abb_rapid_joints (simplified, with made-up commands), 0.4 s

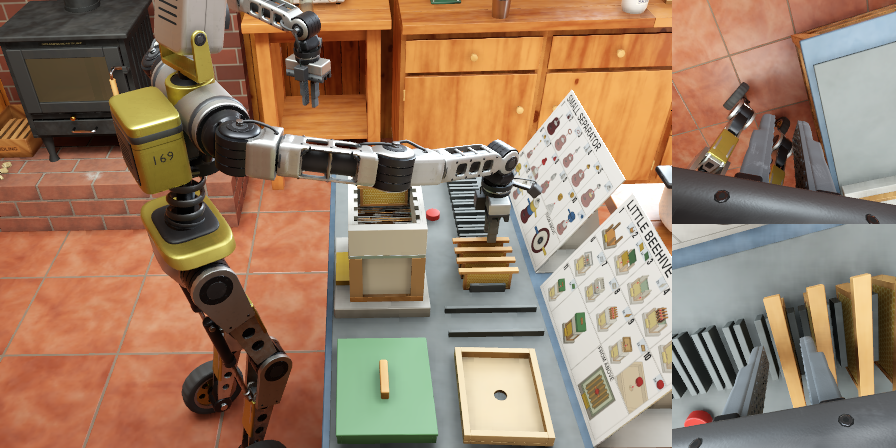R joints 81 37 -98 40 -85 76 33, 575 -392 897, 0 0 -100, -51 -86 0, 30. L joints 116 42 -112 112 -74 79 95, 400 160 1053, 0 0 -100, 50 -86 0, 18. Torso joints 465. Base. Camera -315 -1277 1877, 38 69 -61, 87 -50 -4
T_ROB_R: MoveAbsJ [80.6,37.1,-97.7,40.0,-84.5,75.8,33.5], v10, fine, tool0;
T_ROB_R: g_MoveTo 29.7;
T_ROB_L: MoveAbsJ [115.6,42.3,-112.5,112.4,-74.1,78.9,95.0], v10, fine, tool0;
T_ROB_L: g_MoveTo 18.1;
Set_torso [464.5];
Set_base [0.0,0.0,0.0];

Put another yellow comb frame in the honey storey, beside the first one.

T_ROB_R: MoveAbsJ [78.6,35.8,-97.6,37.9,-84.4,74.0,32.6], v50, fine, tool0;
